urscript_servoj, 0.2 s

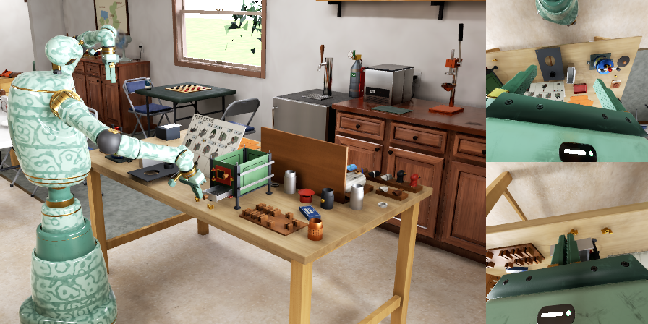R joints 50 69 -62 78 104 -57 -8, 509 -487 91, 38 17 -91, -42 91 0, 3. L joints 145 44 -97 117 -87 122 -147, 309 170 499, 0 0 -100, 0 100 0, 110. Torso joints 380. Base. Camera -165 -2338 872, 41 86 -31, 90 -43 0
servoj([0.8711, 1.2096, -1.0879, 1.3532, 1.8124, -0.9977, -0.1410]) # right
rq_move(247) # right
servoj([2.5265, 0.7624, -1.6910, 2.0429, -1.5262, 2.1270, -2.5735]) # left
rq_move(0) # left
set_torso([0.380])
set_base([0.000, 0.000, 0.0000])

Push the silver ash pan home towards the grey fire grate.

servoj([0.8757, 1.1641, -1.0891, 1.3039, 1.7991, -0.9960, -0.1524]) # right
rq_move(239) # right
set_base([0.000, 0.000, -0.0003])
